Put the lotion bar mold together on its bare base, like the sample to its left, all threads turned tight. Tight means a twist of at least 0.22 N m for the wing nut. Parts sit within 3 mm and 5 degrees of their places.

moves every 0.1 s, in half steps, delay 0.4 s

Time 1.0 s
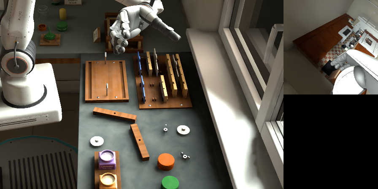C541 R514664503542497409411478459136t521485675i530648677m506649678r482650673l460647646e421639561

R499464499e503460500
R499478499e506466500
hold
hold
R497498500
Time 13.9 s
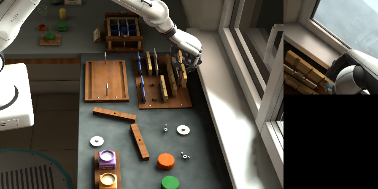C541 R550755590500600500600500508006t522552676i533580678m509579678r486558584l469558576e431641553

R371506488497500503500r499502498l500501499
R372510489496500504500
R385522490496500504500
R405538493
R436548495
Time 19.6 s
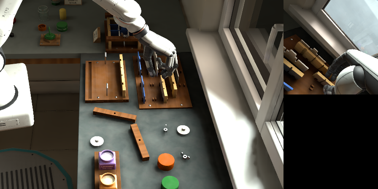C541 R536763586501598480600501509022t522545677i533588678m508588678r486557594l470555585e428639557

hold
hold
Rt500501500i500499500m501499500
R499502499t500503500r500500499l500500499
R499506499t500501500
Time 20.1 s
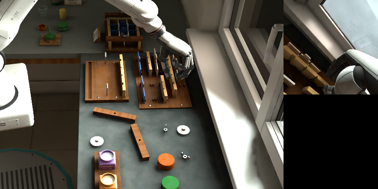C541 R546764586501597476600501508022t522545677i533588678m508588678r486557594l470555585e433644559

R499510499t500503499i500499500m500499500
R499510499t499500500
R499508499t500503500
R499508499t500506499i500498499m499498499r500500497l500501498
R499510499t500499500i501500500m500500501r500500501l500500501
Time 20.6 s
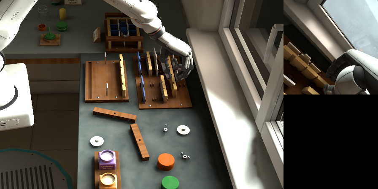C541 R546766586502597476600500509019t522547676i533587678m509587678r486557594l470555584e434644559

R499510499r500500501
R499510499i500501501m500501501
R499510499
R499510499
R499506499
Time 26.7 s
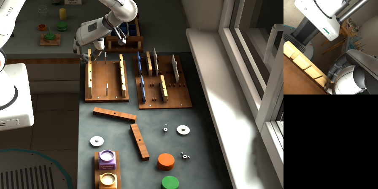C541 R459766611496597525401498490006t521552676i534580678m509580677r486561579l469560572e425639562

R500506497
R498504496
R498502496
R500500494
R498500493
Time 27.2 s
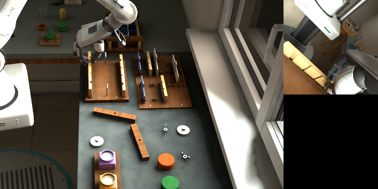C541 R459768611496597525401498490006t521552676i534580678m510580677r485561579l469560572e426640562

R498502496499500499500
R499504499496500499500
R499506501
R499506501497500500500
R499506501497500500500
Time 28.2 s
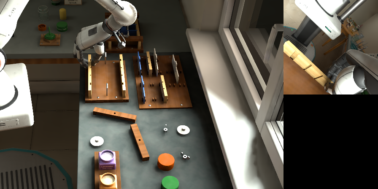C541 R459771610496598521401498490006t521552676i534580678m510580677r485561579l469560572e427641564

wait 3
Rt502521493i498488496m499491497
Rt501509497i499495498m499496498
Rt500499500i500501500m500501500
Rt500499500
Rt500499500i500502500m500502500
Rt500498500i500502500m500502500r501500500l499500500
Rt500496500i500505500m500505500r501500501l499500501
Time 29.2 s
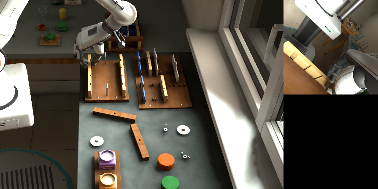C541 R459771610496598521401498490008t522551676i534581678m509581678r485561579l469560572e427641564

Rt500495500r501499502l500499502
Rt500497500r500497509l501497507
Rr499498506l502497509
Rl501499506
R499486499r500498505l501501504
R499470499l501500502
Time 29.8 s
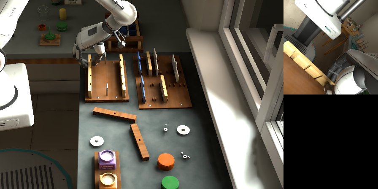C541 R459771610496598521401498490019t522546676i534586678m510586678r487560581l468559573e427641564

R501448499500496500500r500498504
R506432497499490501500r500500503l500499502
R510436498497470500500r500501502
R513454498496448499500r500501502
R517470500494436497500l501499501
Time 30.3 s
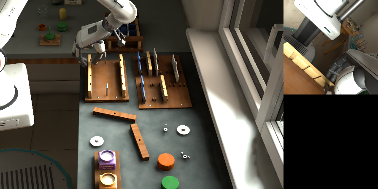C541 R459765610496598521401498489020t522545676i534587678m510587678r486556591l470557583e424639563

R520476499494432497500
R521482498494432497500
R521484498494432497500
R521488498493432496500
R521490498494432495500
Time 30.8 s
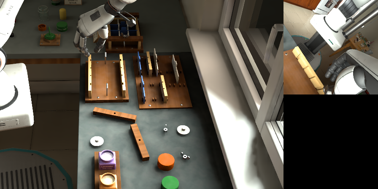C541 R463753610490598517413499451020t522545676i534587678m510587678r486557594l470556584e423640567

R521492498497434494500
R520494497497434494500
R520494497498432493500
R520496497498432493500
R520496497500432494500
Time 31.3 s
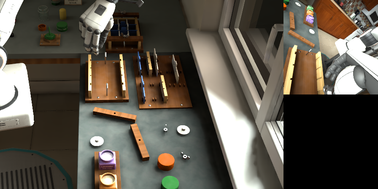C541 R468750609486599505460499408020t522545676i534587678m510587678r486557594l470555585e419641573

R520498497500434494500
R520498494501434493500
R520498494503432494500
R520498494503432494500
R521498495503432494500
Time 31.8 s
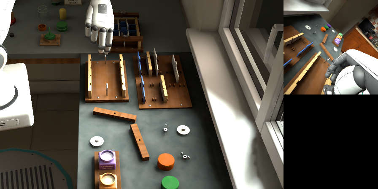C541 R475749608489599497522499403020t522545676i534587678m510587678r486557594l470555585e410635570

R521498495504432496500
R522498494506434497500
R525498491507434496500
R525498491507432496500
R525498491506438497500
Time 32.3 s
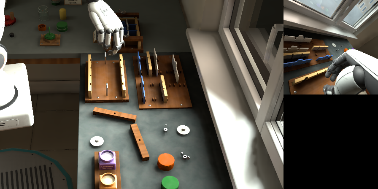C541 R481749607496600495576500435020t522545676i534587678m510587678r486557594l470555585e400628559

R527496492506448497500
R524496492504460498500
R518498492504470498500
R513498495503484497500
hold
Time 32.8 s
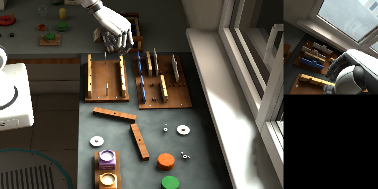C541 R488750605499600498599501490020t522545676i534587678m510587678r486557594l470555585e394625547

R499498499501500499500
R499498499
hold
hold
hold
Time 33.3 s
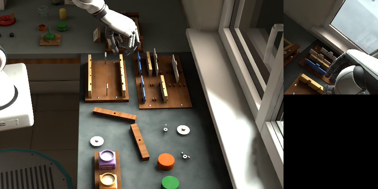C541 R492749605500600500600500509020t522545676i534587678m510587678r486557594l470555585e393625545

hold
R499500499
R497502497
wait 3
B497500500
B486499500
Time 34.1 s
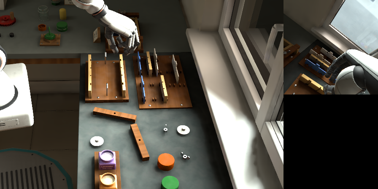C541 R492750604501600500600499508020t522545676i534587678m510587678r486557594l470555585e393625545

B471497501
R496494496500500500500 B460496501
B457496501
B464497501
B479498501
R503502500
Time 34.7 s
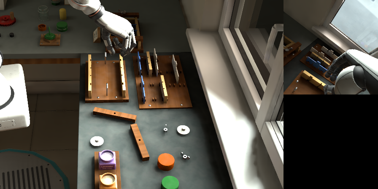C541 R481750601500600500600500509020t522546676i534587678m510587678r486557594l470555585e383625541

hold
hold
hold
hold
hold
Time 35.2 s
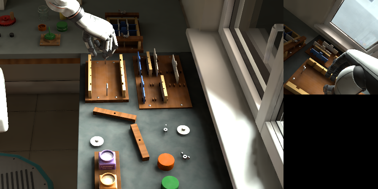C541 R472750597500600500600500509020t522546676i534587678m510587678r486557594l470555585e373625538

hold
hold
hold
Re496508496
Re490516493
R499496499e488520492
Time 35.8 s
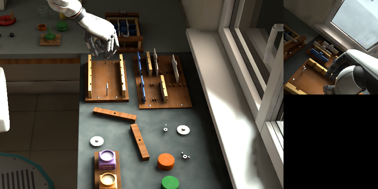C541 R472750597500600500600500509020t522546676i534587678m510587678r486557594l470555585e374625538

Re487520490
Re487524490
Re486528489
Re486532489
R500498497e484536488
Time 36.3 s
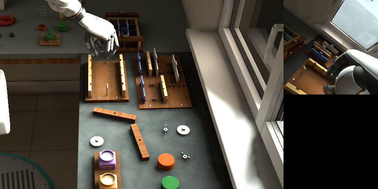C541 R472750597500600500600500509020t522546676i534587678m510587678r486557594l470555585e371628536

Re484538488
Re484538488
Re486538489
Re486538489
Re487540490
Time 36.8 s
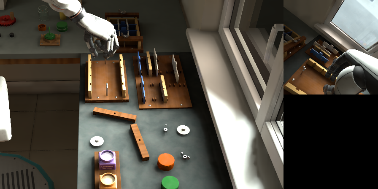C541 R472750597500600500600500509020t522546676i534587678m510587678r486557594l470555585e367637533

Re487540490
Re488540492
Re488540492
Re490540493
Re490540493
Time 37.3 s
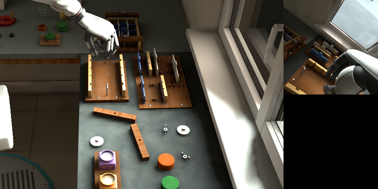C541 R472749597500600500600500509020t522546676i534587678m510587678r486557594l470555585e363648530

Re493542493
Re493542493
Re494536495
Re496526496
R500500497e499520499
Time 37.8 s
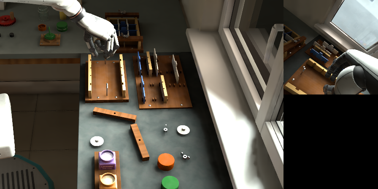C541 R472750597500600500600500509020t522546676i534587678m510587678r486557594l470555585e361659528

R500502497e499516499
Re499512499
hold
hold
hold
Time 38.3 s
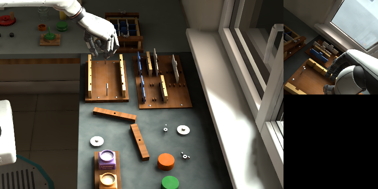C541 R472750597500600500600500509020t522546676i534587678m510587678r486557594l470555585e359667527

hold
R511490494
R527480487503500500500
R553482476506500500500
R577488465508500500500
R598496455513502501500
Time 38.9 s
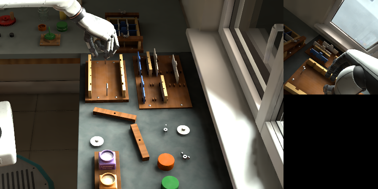C541 R472749597500600500600500509020t522546676i534587678m510587678r486557594l470555585e359667527

R610498447516502501500
R617500446520502499500
R617500446521502498500
R619502444521502498500
R617506446521502498500
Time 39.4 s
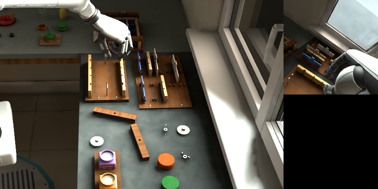C541 R491746589498600507600501509020t522546676i534587678m510587678r486557594l470555585e370668532

R610526447520502499500
R596548453518502498500
R570570467516502498500
R540578480513502498500
R518568490508502497500
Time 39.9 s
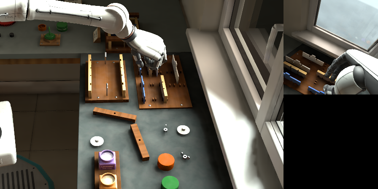C541 R526749575496596528600502509020t522546676i534587678m510587678r486557594l470555585e395674534

R504548496
R497522500503502497500
R497506500
hold
hold
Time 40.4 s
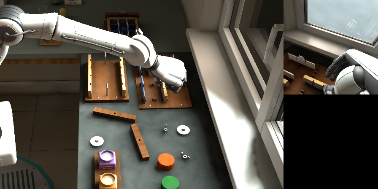C541 R537766571496593537600501509020t522546676i534587678m510587678r486557594l470555585e408680532

hold
hold
R499498501
hold
R499498501
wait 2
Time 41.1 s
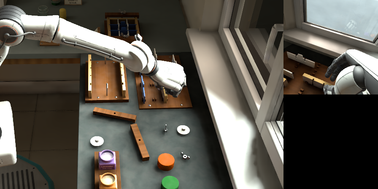C541 R537767571497593538600500508020t522546676i534587678m510587678r486557594l470555585e408680532

hold
R499500499
R499504499
R499510499
R499510501
R499510501
R499508499
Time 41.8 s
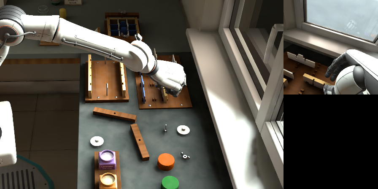C541 R537767571497593537600500508020t522546676i534587678m510587678r486557594l470555585e408680532

R499510499
R499510499
R497510500
R499508499
R499510499
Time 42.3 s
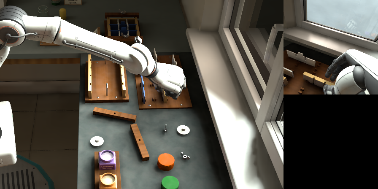C541 R537770571497593538600500508020t522546676i534587678m510587678r486557594l470555585e409681532

R499508499
R497504500
hold
hold
hold
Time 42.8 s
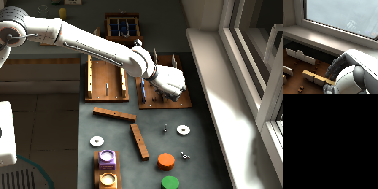C541 R537774571497593537600500508020t522546676i534587678m510587678r486557594l470555585e409681532

Rt500505500i500494500m499495500
hold
Ri500494500m500495500
Rt500504500i500494500m500495500
Rt500499500i500494500m500495500
Rt500501500i499498499m500499500
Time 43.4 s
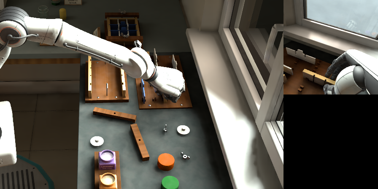C541 R537774571497593538600500508013t522549676i534583678m509583678r486557594l470555585e409681532

Rt501510497i498495498m500496498r500501498l500500498
Rt502521493i498492496m499493495r500500496l501500496
Rt503527490i497488495m499488494r500500496
Ri497487495r500500496l501501496
R499490499i497486495r500500496l501501496
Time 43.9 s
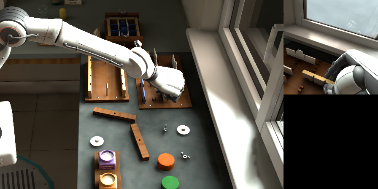C541 R537774571497593538600500508009t521549677i534579678m509580678r486557593l470555584e409681532

R499474499r500500496
R494452500500502500500r500501496l500501497
R484430499500510500500t502524491r500501496l500501497
R470426502500518500500
R453444503499526501500r499501496l500501497
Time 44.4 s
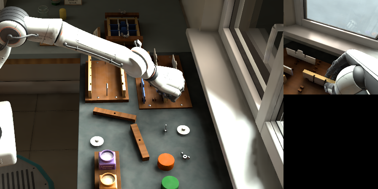C541 R537772571497593538600500508006t522552676i534579678m509580678r486557587l470556578e409681532

R445462506497532500500
R444468504497534500500
R445476506497534500500m499488494r500502499l500501499
R446488504497532500500
R448496506499532501500
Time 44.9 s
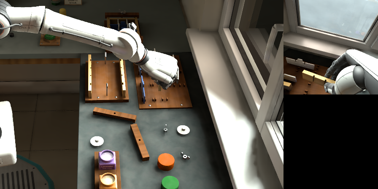C541 R527756572506593537599500485006t521552676i534579678m509580678r486558581l469558573e393673533

R448498506499534501500r499502499
R444498507496536502500
R438498507496540502500
R435500507497546503500
R425502509497554503500
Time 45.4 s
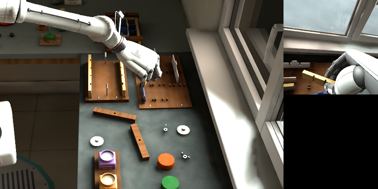C541 R515753572517593533590499457006t521552676i534579678m509580678r486560580l469559573e377669533

R417502509496560502500
R407500511496564502500
R401502511497564503500
R404508511499558504500
R410514511497550506500
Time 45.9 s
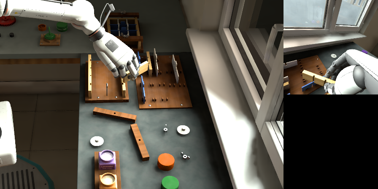C541 R497753573530593520560498420006t521552676i534579678m509580678r485561580l469559573e369668533

R431518506499536507500
R455522504500522506500
R477518501499510504500
hold
R499500499
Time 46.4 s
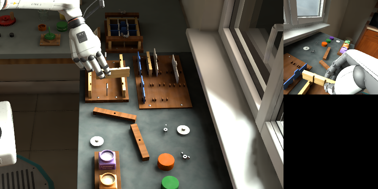C541 R473755575535594502515496401006t521552676i534579678m509580678r485561580l469559572e370668537

hold
R499500499501500501500
hold
R499500499500502500500
R500504500503506500500
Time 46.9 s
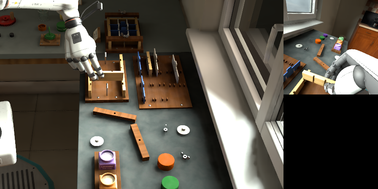C541 R470757575534594500511496401006t521552676i534579678m509580678r485561580l469559572e371668538

R500508500504510498500
R500510497503510500500
R499510499
R500510500
R499510499
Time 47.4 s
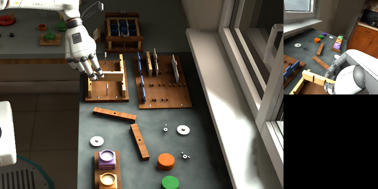C541 R470759575534594500505498400006t521552676i534579678m509580678r485561580l469559572e372669539

R500508497
R500506497
R501504499501500499500
R503502500
R501502499501500496500
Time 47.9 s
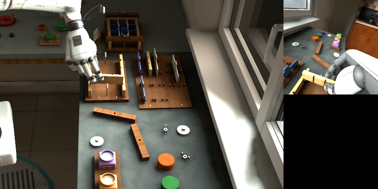C541 R470761575534594500504498400006t521552676i534579678m509580678r485561580l469559572e373669540

R499504499500500494500
R496504499500500494500
R496504499
R496504499501500499500
R496502499
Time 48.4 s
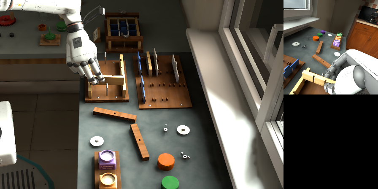C541 R471763575536593500504499400006t521552676i534579678m509580678r485561580l469559572e373669540

hold
hold
hold
hold
hold
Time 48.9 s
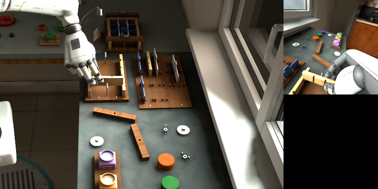C541 R470764575538593500504499400006t521552676i534579678m509580678r485561580l469559572e373669540

R501498499
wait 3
R499510499
R499520499
R499524499
R499522499
R499522499
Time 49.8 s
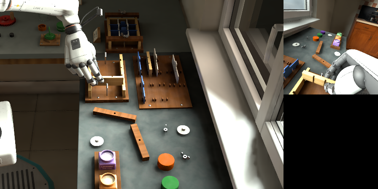C541 R470764575538593500504499400006t521552676i534579678m509580677r485561580l469559572e373669540

R499518499
R499514499
R499510499
R501506499
R501502499
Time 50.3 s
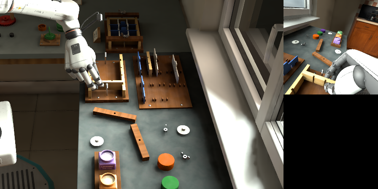C541 R470770575538593500504499400006t521552676i534579678m509580677r485561580l469559572e375669542

Rt503524492
hold
hold
Rt502512496i499493497m499494497
Rt500500499i500499500m500499500
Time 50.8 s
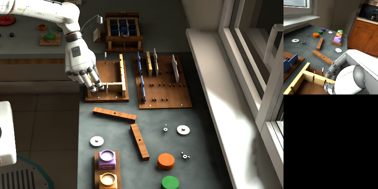C541 R470772575538593500504499400006t521552676i534579678m509580678r485561580l469559572e375669542

Rt500499500i500501500m500501500
Rt500499500i499502500m500502500
Rt500499500i500502500m500502500
Rt500498500i500503500m500503500
Rt500495500i500507500m500505500r500497504l501498503
Ri500505500m500504500r501496505l501496505
Rt500498500r500498509l501497507
Rr500499506
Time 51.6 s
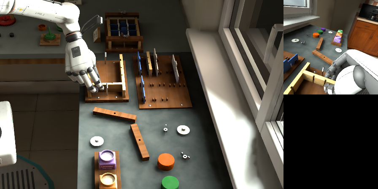C541 R470772575538593500504499400012t521549676i534582679m509583678r485561580l469559572e375669542

R499492499
R499482499r500500503l501500502
R499468499r500500503l501500502
R500454497r500500503l501500502
R500444497r500500503l500500503
